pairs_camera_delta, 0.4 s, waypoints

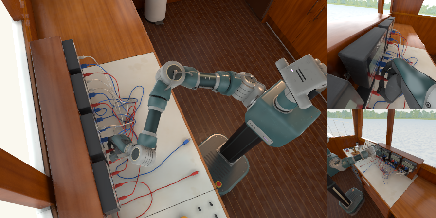R -226 179 1004, -56 52 65, -32 -86 40, 1, tips 15 35 105, 19 58 108, 7 45 63, -10 43 57, -22 42 52. Base. Camera 1985, 8 -46 -89

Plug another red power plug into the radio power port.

position x=-10 y=+6 z=-5 rotation rx=-1.0 ry=-0.4 rz=+3.2 grip=-1 thumb thumb_x=+7 thumb_y=+31 thumb_z=-24 index index_x=+7 index_y=-30 index_z=-28 middle middle_x=+0 middle_y=+0 middle_z=+0 ring ring_x=+0 ring_y=-1 ring_z=+0 little little_x=+1 little_y=+0 little_z=-1 | base forward=+0 left=+0 turn_left=+0.0
